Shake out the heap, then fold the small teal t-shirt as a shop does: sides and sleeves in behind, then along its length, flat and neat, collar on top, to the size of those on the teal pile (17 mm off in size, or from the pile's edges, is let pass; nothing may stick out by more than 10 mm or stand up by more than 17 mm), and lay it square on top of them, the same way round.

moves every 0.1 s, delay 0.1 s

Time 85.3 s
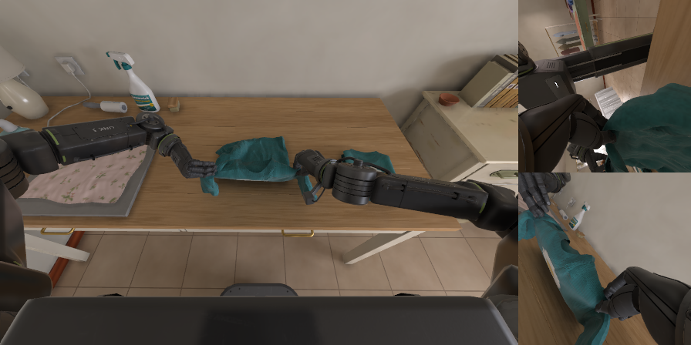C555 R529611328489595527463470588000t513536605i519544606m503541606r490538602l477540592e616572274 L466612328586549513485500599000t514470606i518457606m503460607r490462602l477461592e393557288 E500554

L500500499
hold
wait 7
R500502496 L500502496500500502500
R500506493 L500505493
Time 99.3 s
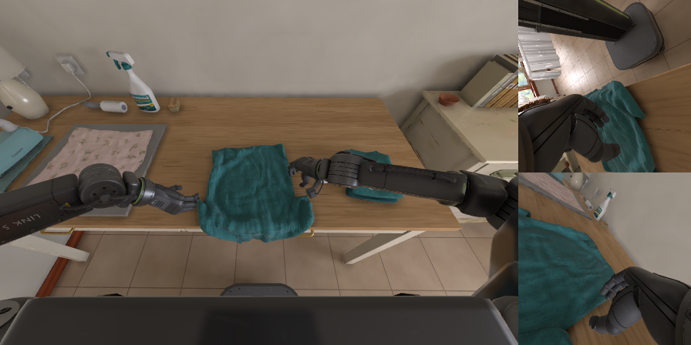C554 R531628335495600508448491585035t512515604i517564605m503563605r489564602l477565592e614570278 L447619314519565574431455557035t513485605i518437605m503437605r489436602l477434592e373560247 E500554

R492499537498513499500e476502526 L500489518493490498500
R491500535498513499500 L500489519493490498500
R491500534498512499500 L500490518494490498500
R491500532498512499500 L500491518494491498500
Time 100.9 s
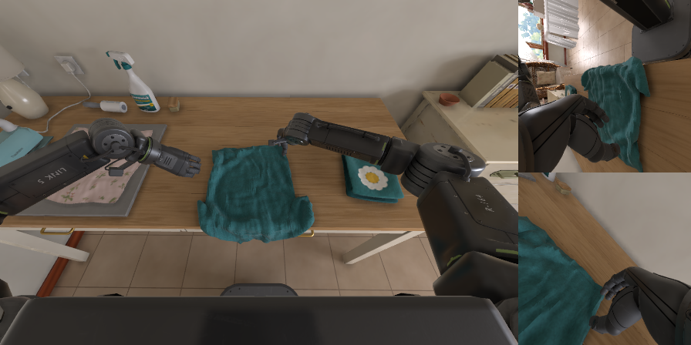C555 R522629367500600500485500599035t512515604i517564605m503563605r489564602l477565592e587573299 L447610332502579562413471540035t513485605i518437605m503437605r489436602l477434592e379568261 E500554

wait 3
R502500500
hold
hold
R501499499
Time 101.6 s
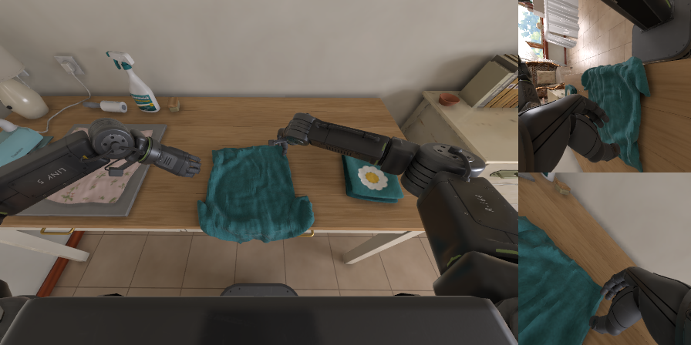C555 R522629368500600501485499599035t512515604i517564605m503563605r489564602l477565592e587573300 L447610332501579562413471539035t513485605i518437605m503437605r489436602l477434592e378568261 E500554

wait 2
L502499499500500499500
L507498499500501496500
L516495500499501490500
L528490501498501482500e504503507
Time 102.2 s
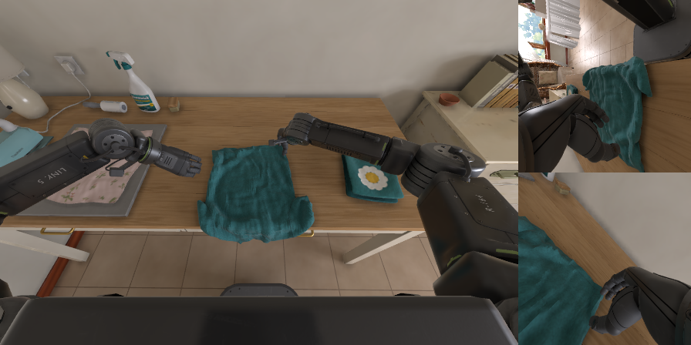C555 R522629368500600501485499599035t512515604i517564605m503563605r489564602l477565592e587573300 L447610332503579562413472540035t513485605i518437605m503437605r489436602l477434592e378568261 E500554

L539483504498499474500e505504509
L548475509497496466500e506503512
L551467515496492459500e508504515
L548460524495486454500e509505516
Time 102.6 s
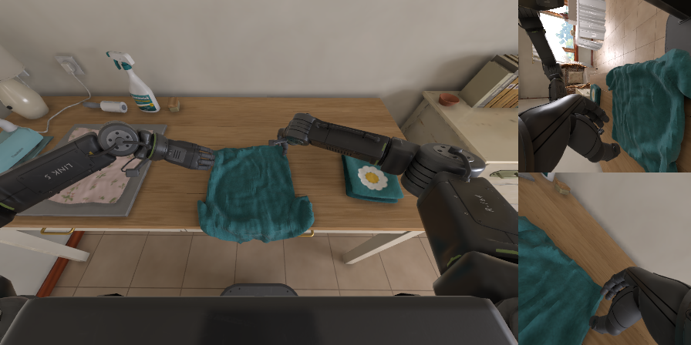C555 R522629368500600501485499599035t512515604i517564605m503563605r489564602l477565592e587573300 L461605334526576559408501539035t513485605i518437605m503437605r489436602l477434592e380570264 E500554

L540456535493479452500e510506517
L527457548490471453500e512507519
L512467558485464457500e514507521
L496483565480457463500
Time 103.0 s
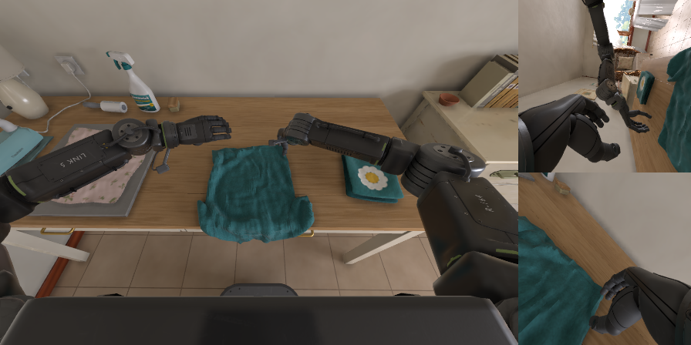C555 R522629368500600501485499599035t512515604i517564605m503563605r489564602l477565592e587573299 L474592344548563561414547519035t513485605i518437605m503437605r489436602l477434592e383571269 E500554

L483505565474453471500e514503521
L473527558468452480500e515503521
L468546545463453489500e515501521
Re499497502 L467562527459458497500e515501520
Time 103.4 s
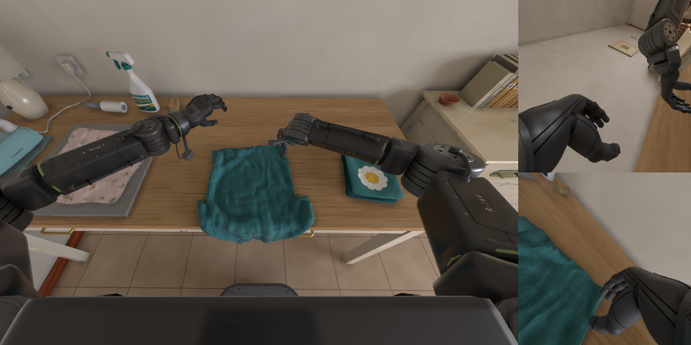C555 R522629367500600501485499599035t512515604i517564605m503563605r489564602l477565592e587573299 L469592368536567566445572457035t513485605i518437605m503437605r489436602l477434592e387572276 E500554

L469569509457463503500e515499519
L473567493457470506500e514497518
L478560480459476508500e513497516
L484550474463482509500
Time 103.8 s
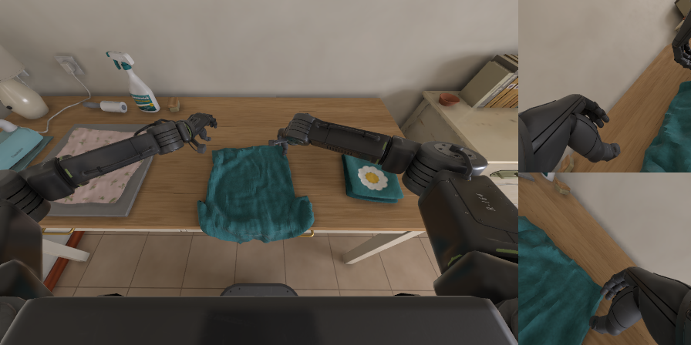C555 R522629367500600501485499599035t512515604i517564605m503563605r489564602l477565592e587572300 L458615371512592536472538412035t513485605i518437605m503437605r489436602l477434592e392572282 E500554

L488538473469488508500
L493526477477492506500
L496515484485496504500
L498507491
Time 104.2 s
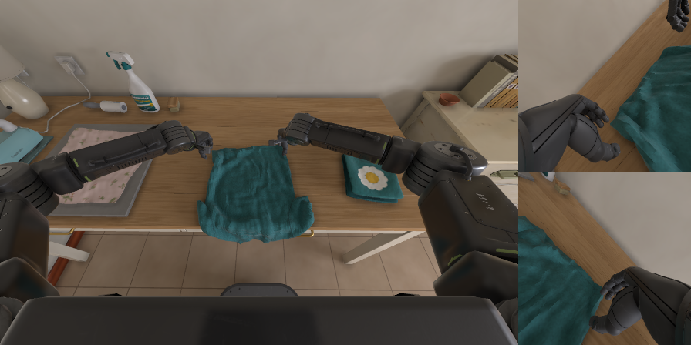C555 R522629367500600501485499599035t512515604i517564605m503563605r489564602l477565592e587572300 L454628361502600504484504401035t513485605i518437605m503437605r489436602l477434592e394571285 E500554

hold
hold
hold
B501500500
B508502500
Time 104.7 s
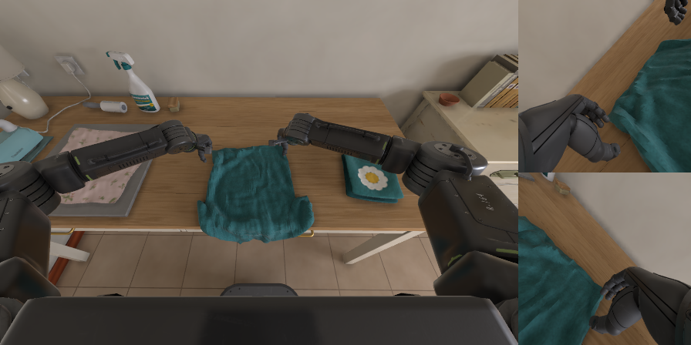C555 R522629367500600501485499599035t512515604i517564605m503563605r489564602l477565592e587572300 L453629360500600500485500401035t513485605i518437605m503437605r489436602l477434592e395571286 E500554

B521504500
B533507501
R499503504499500500500 B540508501
B540509501
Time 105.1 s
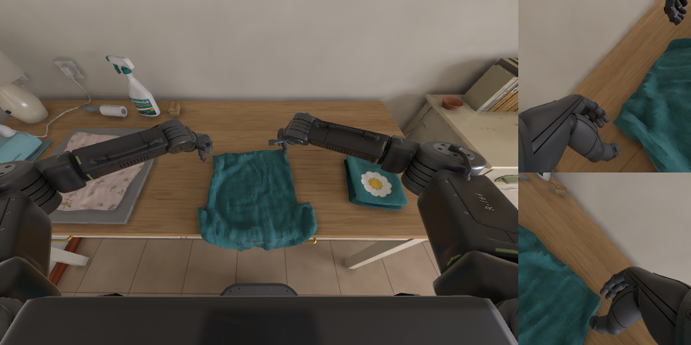C554 R522629368500600501485499599035t512515604i517564605m503563605r489564602l477565592e587573299 L453629361500600500485500401035t513485605i518437605m503437605r489436602l477434592e395571285 E500554

B534507500
B521504500
hold
hold
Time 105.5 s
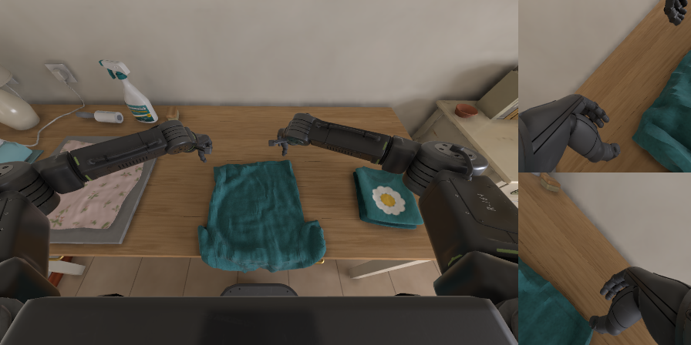C555 R523629366500600500485500599035t512515604i517564605m503563605r489564602l477565592e588572297 L453630359500600499485499401035t513485605i518437605m503437605r489436602l477434592e395570283 E500554

hold
hold
hold
hold
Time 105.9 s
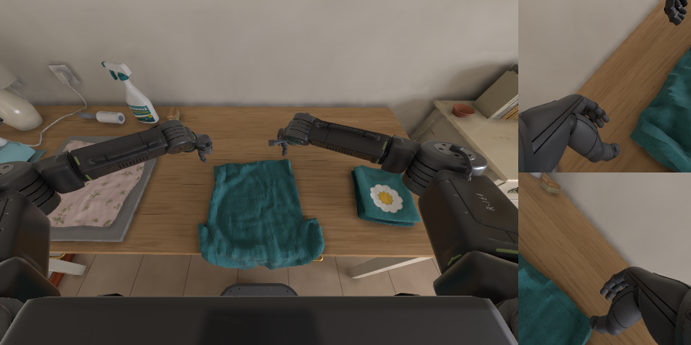C554 R522629368500600501485499599035t512515604i517564605m503563605r489564602l477565592e587572301 L453629360500600500485500401035t513485605i518437605m503437605r489436602l477434592e395571287 E500554

hold
hold
hold
hold
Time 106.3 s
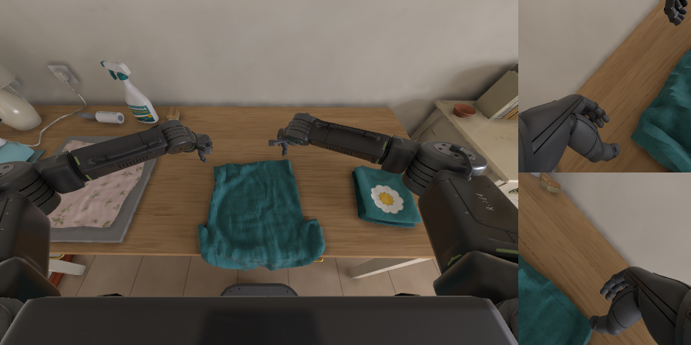C555 R522629367500600500485500599035t512515604i517564605m503563605r489564602l477565592e587572300 L453629360500600500485500401035t513485605i518437605m503437605r489436602l477434592e395571286 E500554

hold
hold
hold
R504504500t500498500i500502500m500502500r500503500l500503500 L504504499t500502500i500498500m500498500r500498500l500498500
R508509501500501500500 L508509501500499500500
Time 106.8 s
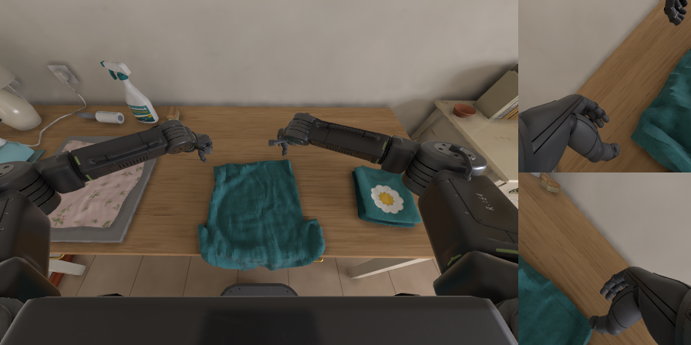C555 R522629367500600500485500599035t512515604i517564605m503563605r489564602l477565592e587572300 L453629360500600500485500401035t513485605i518437605m503437605r489436602l477434592e395571286 E500554

R511516503500502500500t500498500m500502500r500502500l500502500 L513516502500498500500t500502500i500498500
R513521504500503500500 L515520503500497500500
R513525504500503500500 L514524502
R511527503500503500500 L512526501501497500500
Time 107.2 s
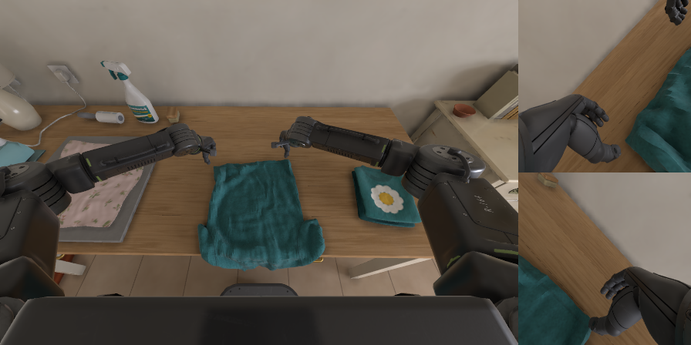C555 R525634369500600500487500599039t512514604i517565605m503566605r489566602l477568592e587574299 L456634361500600500486500401039t512487605i518435605m503435605r489434602l477433592e398574288 E500554

R507527501 L508526500
R503526500 L505526500501498500500
R501523499 L502523499
R501519499 L501519499
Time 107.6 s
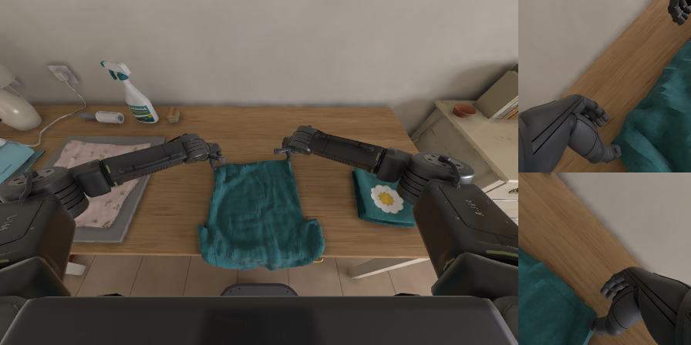C555 R528643370500600500490500599040t512513604i517565605m503566605r489566602l477568592e586579298 L460643362500600500489500401040t512487605i518434605m503435605r489434602l477433592e402579289 E500554

R501512498 L500512499
hold
R500501499
R500500499500501500500
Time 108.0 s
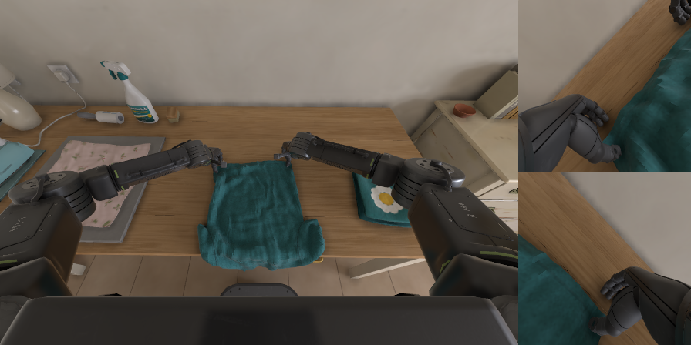C555 R528648370500600500490500599039t512513604i517565605m503566605r489566602l477568592e585581297 L460648362500600500489500401040t512487605i518434605m503435605r489434602l477433592e404581289 E500554

hold
hold
Rt501499500
hold
R500501499 L500501499
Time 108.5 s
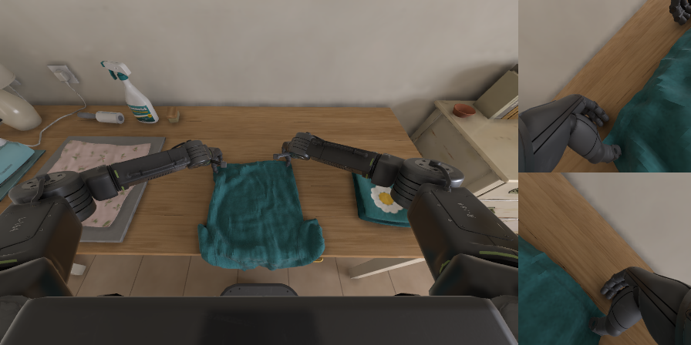C555 R528648370500600500490500600040t512513604i517565605m503566605r489566602l477568592e584581297 L460648362500600500489500401040t513487605i518434605m503435605r489434602l477433592e404581289 E500554

hold
hold
R500501499t501499501
R500502499 L500502499
hold
R500502499t501498500
hold
Lt500501500
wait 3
Rt502498500
hold
hold
Rt501504500i500495500m500495500r500495500l500495500 Lt500495500i500505500m500505500r500505500l500504500
hold
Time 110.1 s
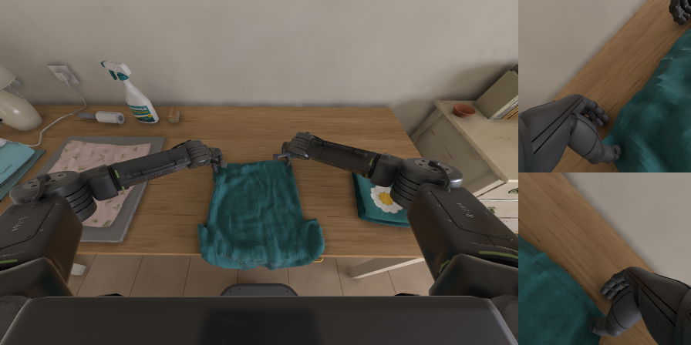C554 R528648370500600500490500600040t512513604i517565605m503566605r489566602l477568592e584582298 L460648362500600500489500401040t512487604i518434605m503435605r489434602l477433592e404581289 E500554

Rt500504500i500496500m500495500r500495500l500495500 Li500505500m500505500r500505500
Rt500504500i500496500m500495500r500495500l500495500 Lt500495500i500505500m500505500r500505500l500504500
Rt501504500i500496500m500495500r500495500l500495500 Li500504500m500505500r500505500l500504500
Rt501505500i500496500m500495500r500495500l500495500 Lt500495500i500505500m500505500r500505500l500504500
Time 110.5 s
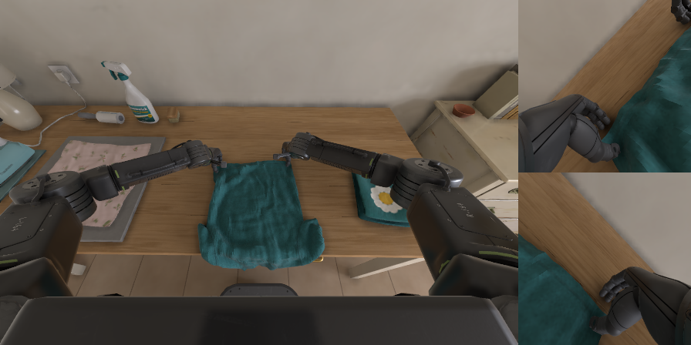C554 R528648370500600500490500600032t512515604i517560605m503559605r489560602l477561592e584582298 L460648362500600500489500401031t512485604i518441605m503441605r489441602l477437592e404581289 E500554

Ri500496500m500495500r500495500l500495500 Lt500495500i500505500m500506500r500505500l500505500
Rt501505500i500496500m500495500r500495500l500495500 Lt500495500i500505500m500506500r500505500l500505500
Rt501505500i500496500m500494500r500495500l500495500 Lt500494500i500505500m500506500r500505500l500505500
Rt500506500i500496500m500494500r500495500l501495500 Lt500494500i500505500m500506500r500505500l500506500
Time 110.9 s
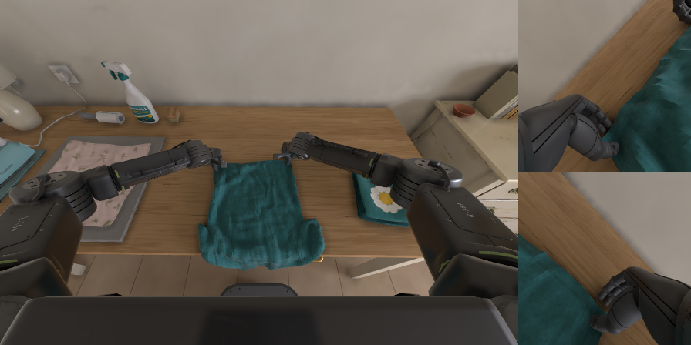C554 R528648370500600500490500600023t512517605i517554605m503552606r489552602l476554592e584582298 L460648362500600500489500401021t512482605i518448605m503449606r489448602l477444592e404581290 E500554

Rt500506500i500496500m500494500r500495500l501495500 L500502500t500493500i500505500m500506500r500505500l500506500
Rt500507500i500496500m500494500r500495500l500495500 Lt501493500i500505500m500506500r500505500l500506500
Rt501507500i500495500m500494500r500495500l500495500 Lt501492500i500505500m500506500r500505500l500506500
Rt501508499i500495500m500494499r500495500l500495500 L500502500t501492500i500505500m500506500r500505500l500506500
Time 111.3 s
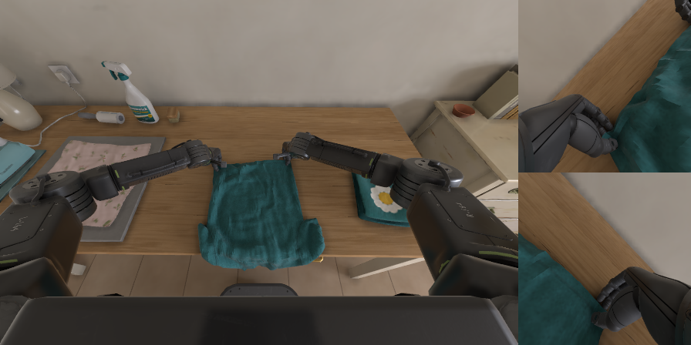C554 R528648370500600500490500600013t512521605i517549605m503544606r489546602l477548592e584582298 L460648362500600500489500401009t512477605i518454606m503456606r489454602l477452592e404581290 E500554

Rt501508499i500495500m500494499r500495500l500495500 Lt500491499i500506499m500505499r500505500l500506500
R500501500t500508500i500495500r500495500l500495500 L500502500t500490499i500506498r500505500l501506499
R500501500t500503500i500494499r500496500l500496500 Lt501490498i500504499m501503499
R501502500t500501499i500494498 Lt502477491i499509496m501507496
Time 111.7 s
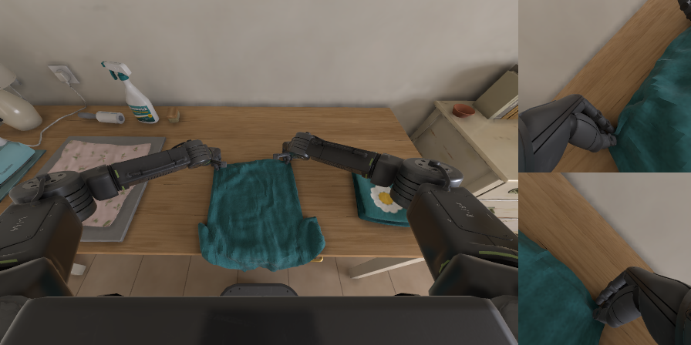C554 R528648370500600500490500600002t512527605i517544606m503539605r489540602l476541592e584582298 L460648362500600500489500401000t512472606i518459605m503460606r489460602l477459592e404581290 E500554

Rt502516495i500493497m501496498 Lt505465482i498516492m502510494
Rt503529488i499489495m501493496 Lt506461477i497520489m502511493
Rt505539479i498483491m501490494 Lt506463478
Rt505536480
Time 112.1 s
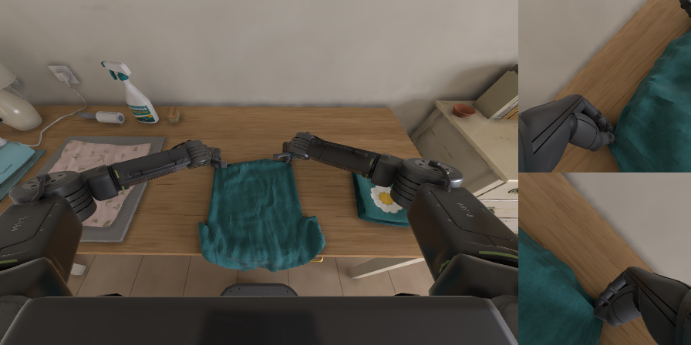C554 R528648370500600500490500600000t512531604i517541605m504538605r489538602l476540592e584582298 L460648362500600500489500401000t512469605i518458605m503462605r489461602l477460591e404581289 E500554

hold
R500501499 Lt506464479
R500502499i498479489
hold
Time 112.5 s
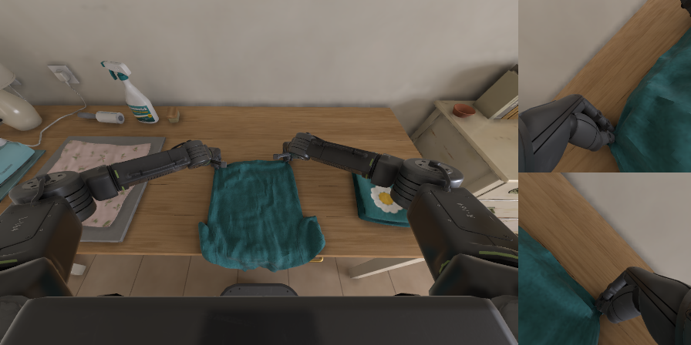C554 R528648370500600500490500600000t513538602i517540605m504538605r489538602l476540592e584582298 L460648362500600500489500401000t512468605i518458605m504461606r489461602l477460591e404581289 E500554

Rt505527483
hold
L500502499
hold
R500502499
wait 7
R501498499 L501498500500499501500
R502494499500501500500 L501493500499498501500
R503488499500502500500 L502486501499497500500
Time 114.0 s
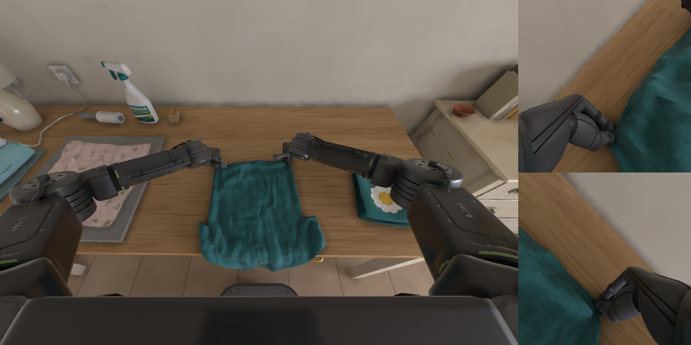C554 R528648370500600500490500600000t512539602i518539604m503538605r489538602l476540592e584582298 L460648362500600500490500401000t512468604i518458605m504462605r489461602l477460591e404581289 E500554

R503483499500503500500 L502481502500496500500
R504479499501504500500 L502477504500496500500
R505477499501504500500t506525484 L502477506500496500500
R506477500500504500500 L503477509500496500500
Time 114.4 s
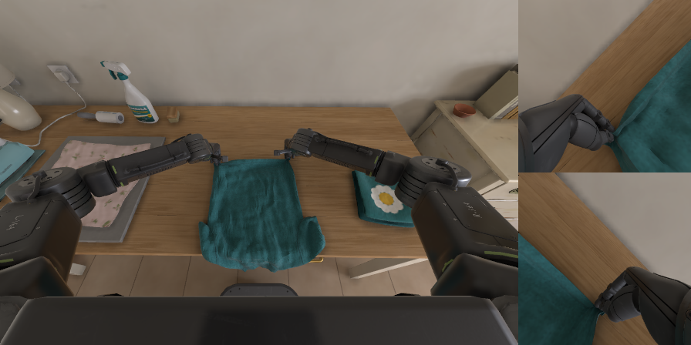C555 R529643370500600500494500600000t512541601i518539604m503539606r489538602l476540592e586580297 L460642363500600500494500400000t511467604i518458605m504462605r489461602l477460591e404580290 E500554

R506478501500503500500 L503478512
R506479502500503500500 L503480515500497500500
R506480503500503499500 L502483516
R506483503 L501486515500498500500
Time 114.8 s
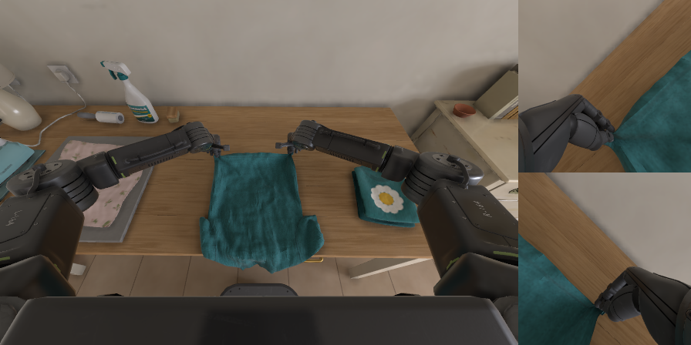C555 R531635370500600501498499600000t512541601i518539604m503539606r489538602l476540592e588577297 L461635367500600499498499400000t511466604i518458605m504462605r489461602l477460591e405577292 E500554

R505487502 L501489513
R503491501500501500500 L501492508
R502495500 L500495504501499500500
hold
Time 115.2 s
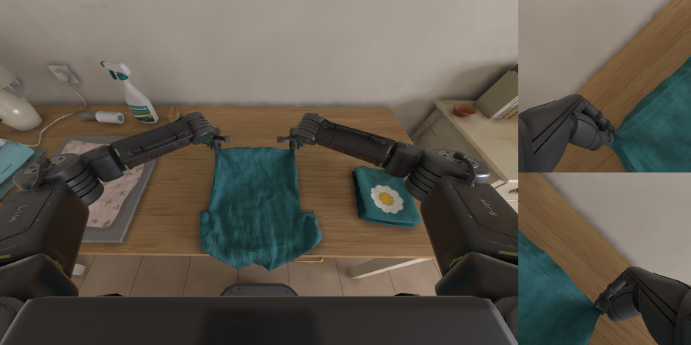C555 R533631371500600500500500600000t512541601i518539604m503539606r489538602l476540592e589575297 L461631371500600499499499400000t511466604i518458605m504462605r489461602l477460591e408576294 E500554

L500499499
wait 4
R499499498
hold
hold
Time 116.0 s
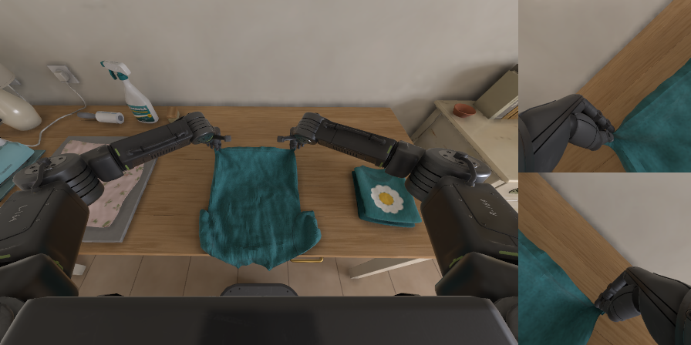C555 R533631371500600500500500600000t512541601i518539604m503539606r489538602l476540592e589575297 L461631371500600500500500400000t511466604i518458605m504462605r489461602l477460591e408576295 E500554

hold
hold
R500505501498500500500 L499505500498500500500
R499511502497500500500 L499511502497500500500
R499519504495500500500e487503506 L498519504495500501500
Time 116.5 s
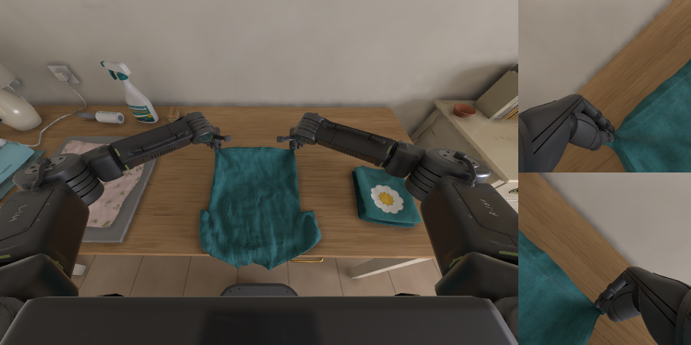C555 R533631371500600500500500600000t512541601i518539604m503539606r489538602l476540592e589575298 L461632372500600499500499400000t511466604i518458605m504462605r489461602l477460591e408576295 E500554

R498524505494500500500 L498523505493500501500e515504507
R498526506493500500500 L497526505492500500500e517504508
R498526506492500500500 L497526505493500500500
R498524505493500500500 L497524505494500500500
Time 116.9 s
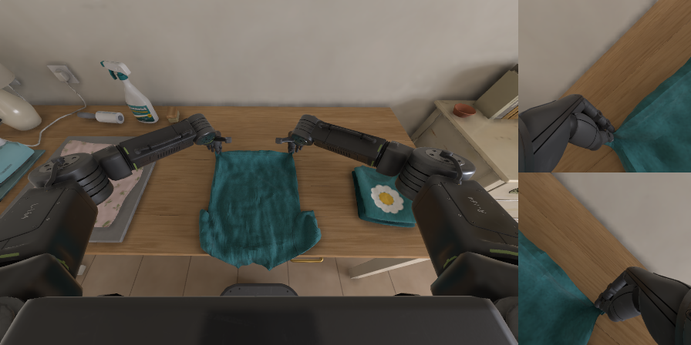C555 R532639373500600493500507600000t512541601i518539604m503539606r489538602l476540592e584576299 L461639373500600492500492400000t511466604i518458605m504462605r489461602l477460591e412577296 E500554

R498520504494500500500 L498519504495500500500
L498512502
R500506500
hold
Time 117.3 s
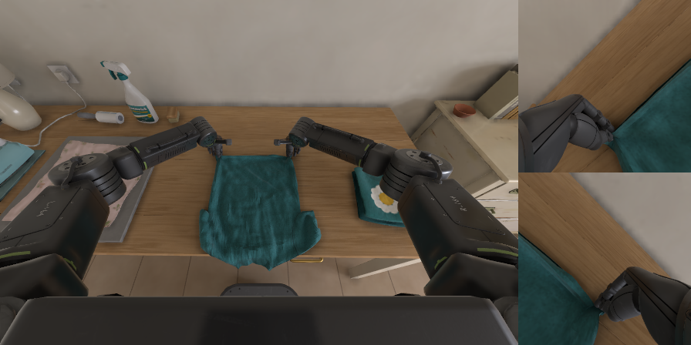C555 R531646374500599485500515599000t512541601i518539604m503539606r489538602l476540592e578579301 L460646374500599485500485401000t511465604i518458605m504462605r489461602l477460591e417579298 E500554

hold
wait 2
Rt505523486i498484491m501490494l500501500 Lt506469482i497519490m501510494l499499501
Rt503512494i499494496m500499497r499506501l498506501 Lt504481490i498509495m500501497r499494501l498494501
Rt502491501i500511501m500514501r499517502l498516501 Lt502502499i499493500m500488500r499487501l498487501
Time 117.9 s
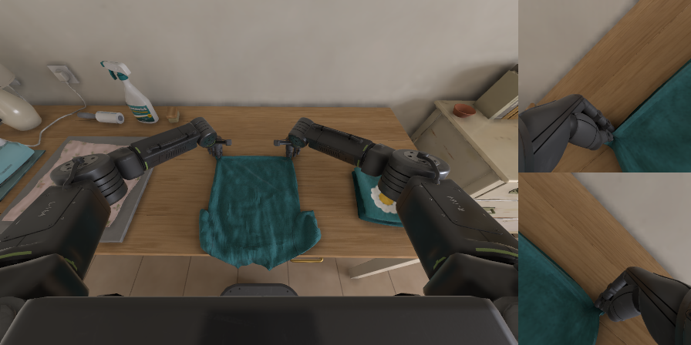C555 R531647374500599485500515599000t512541601i518539604m503539606r489538602l476540592e578579301 L460647375500599485500485401000t511465604i518458605m504462605r489461602l477460592e417579298 E500554

Rt501479504i501519502m500516501r500516501l500520500 Lt502514501i500485501m500484501r500486500l500483500
Rt501475504i500514500m501514500r501510499l502513499 Lt502517502i501484500m500487500r500487499
Ri499510500m501511499r501507499l502505499 Lt501513501m500489500r501491499
Rt500494500i499504499m500505499r500504499l501501499 Lt500505500i500496499m500494500l501496499
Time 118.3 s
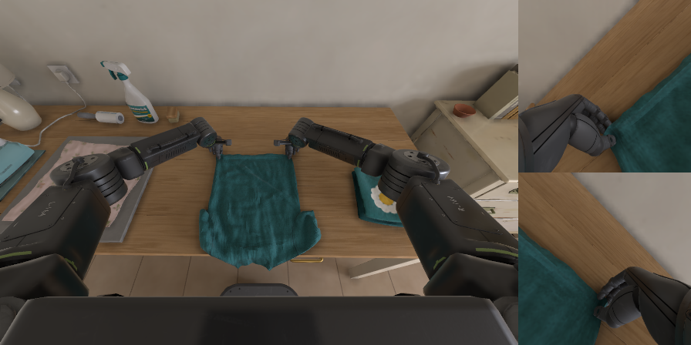C555 R531647374500599485500515599010t513530604i518553606m503552606r489554604l475557593e578579301 L460647375500599485500485401011t512472604i518448606m503449605r489449603l476445592e417579298 E500554

Rt499500500i500501500 Lt500501500m500497500
Rt500501500l500501500 Li500501500
Rt500501500 Lt500499500
hold
hold
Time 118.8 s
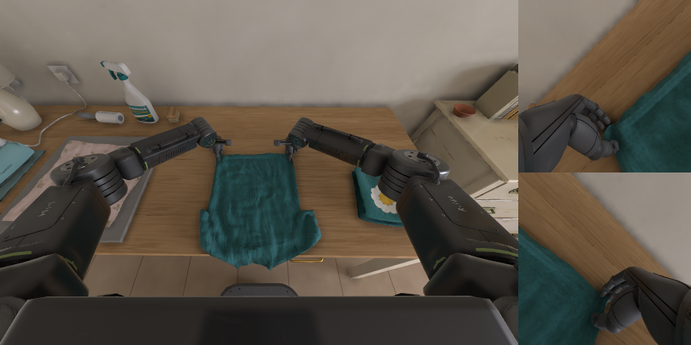C555 R531647374500599485500515599025t512520604i518558605m503559605r489558602l476560592e578579301 L460647375500599485500485401025t513480604i518442605m503442605r490441602l477440591e417579298 E500554

R502487502t500496500i500505500m500504500r500505500l500505500 L499488502t500504500i500496500m500496500r500496500l500496500
R503476505t500493500i500508500m500507500r500508500l500507500 L497477505500501500500t500507500i500493500m500493500r500492500l500493500
R505468505501496501500 L495468505501505500500t500507500
R506467502503491501500 L493467502502510499500
R508468497504485502500 L490468498504515499500r500499500
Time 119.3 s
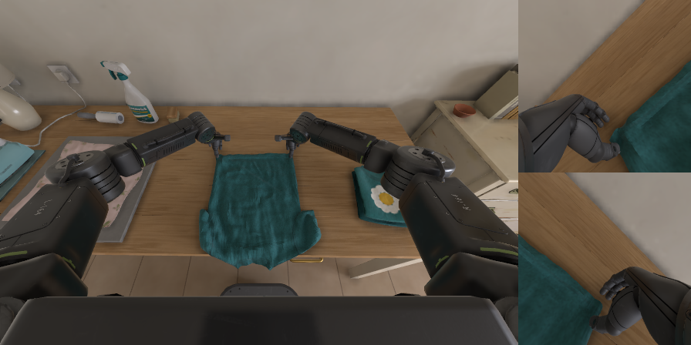C555 R532641376500599485499515599037t512515604i518565605m503564605r489565602l476566592e579577301 L459641376499599485499485401037t512485604i518436605m503436605r490435602l477434591e416577298 E500554

R509470494506482501500 L487470496505518498500
R510473490506480502500 L484473493506520498500
R510476487506479502500 L483476491506521498500
R510482483506480502500 L482482487506521498500e473490484
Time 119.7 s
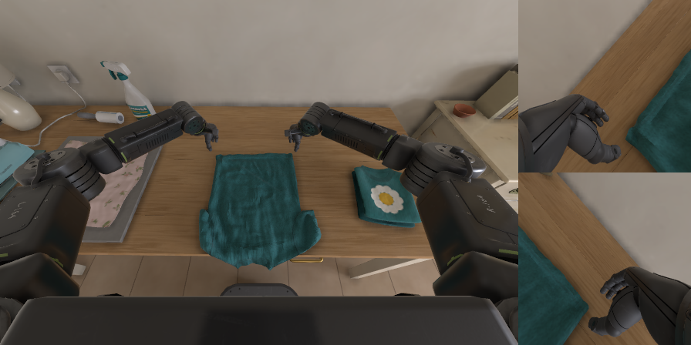C555 R535631375501600491481509598040t512513604i518566605m503565605r489566602l476567592e588573299 L455631376499600491480491403040t512487604i518435605m503435605r490434602l477433591e408573295 E500554

R510486480505481502500 L482486485506519498500
R509491478504484501500e524494485 L483491483505516498500
R507495480503487501500e520494487 L486494484503513499500
R504498486502492501500 L491497488502508499500
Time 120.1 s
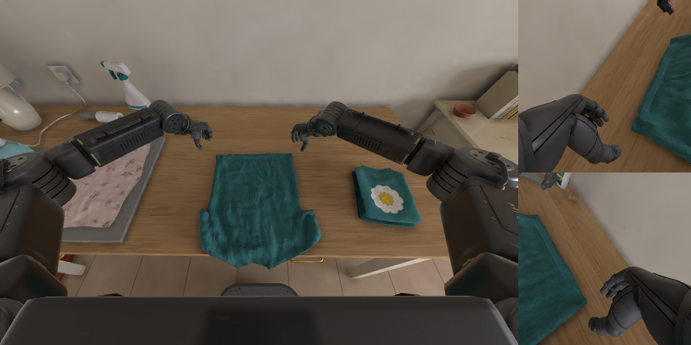C555 R538626369500600498459502591040t512513604i518566605m503565605r489566602l476567592e598571293 L449626372499600498458498409040t512487604i518435605m503435605r490434602l477433591e399570289 E500554

R502499492 L495499493
hold
hold
hold
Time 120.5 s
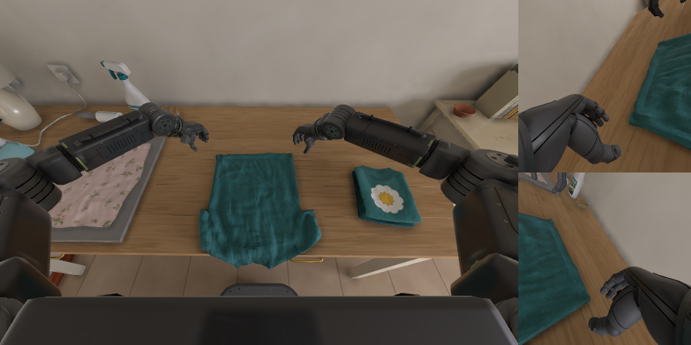C555 R539625366500600500453500588040t512513604i518566605m503565605r489566602l476567592e601569291 L447625369500600500452500412040t512487604i518435605m503435605r490434602l477433591e395570287 E500554

hold
B503502500
B512508499
L500500500 B521514499
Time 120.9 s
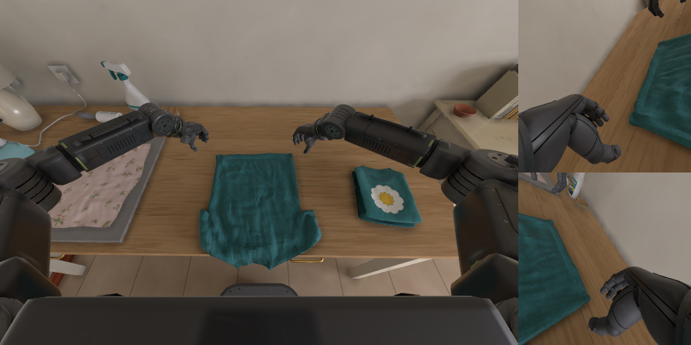C554 R539625367499600500453500588040t512513604i518566605m503565605r489566602l476567592e601570292 L446625369500600500452500412040t512487604i518435605m503435605r490434602l477433591e395570287 E500554

B522515499
B514509500
hold
hold
